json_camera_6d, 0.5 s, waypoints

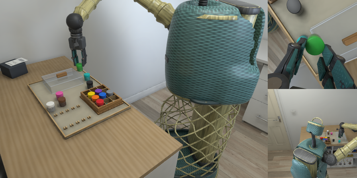R -317 -161 1170, -2 85 53, -99 -8 8, 35. Base. Camera 623, 2 -85 -53
{"arm": {"position": [-0.317, -0.161, 1.170], "rotation": [-0.111, 0.528, -0.842, -0.994, -0.077, 0.082], "gripper": 0.035}, "base": [0.000, 0.000, 0.000]}

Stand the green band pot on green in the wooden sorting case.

{"arm": {"position": [-0.244, -0.054, 1.037], "rotation": [-0.102, 0.524, -0.846, -0.995, -0.071, 0.076], "gripper": 0.027}, "base": [0.000, 0.000, 0.000]}
